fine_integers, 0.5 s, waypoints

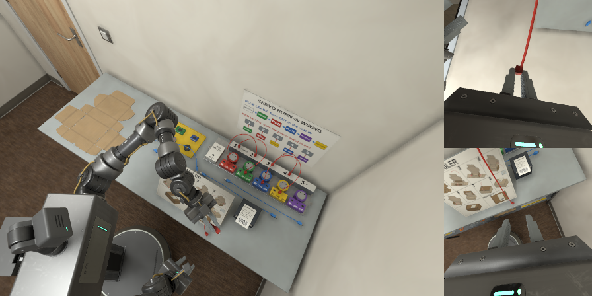R 469 -38 377, 35 44 -83, 78 -62 0, 34. L 567 85 479, 58 -58 -57, 71 70 0, 14. Base. Camera 538 -85 1404, 5 48 -88, 100 2 6
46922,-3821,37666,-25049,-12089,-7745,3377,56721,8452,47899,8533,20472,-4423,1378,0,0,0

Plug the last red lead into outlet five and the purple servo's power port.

47453,-2738,38302,-25821,-10717,-8174,3377,56780,8231,67983,8533,20483,-4400,0,-8,0,-4
